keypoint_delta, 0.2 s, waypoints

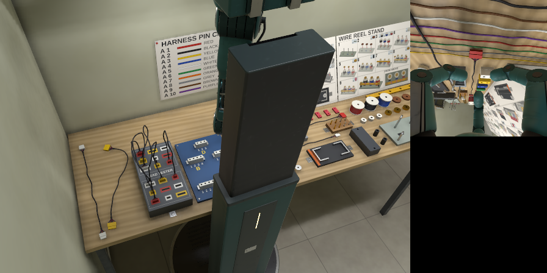R 243 1078 1014, 46 86 22, 0 -25 97, 43, tips 0 -29 137, 26 15 136, -26 15 136. Base. Camera 1924, 1 75 67, 100 -2 0

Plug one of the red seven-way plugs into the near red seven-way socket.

R507515500498499505498501496t500500500i500500500m500500500
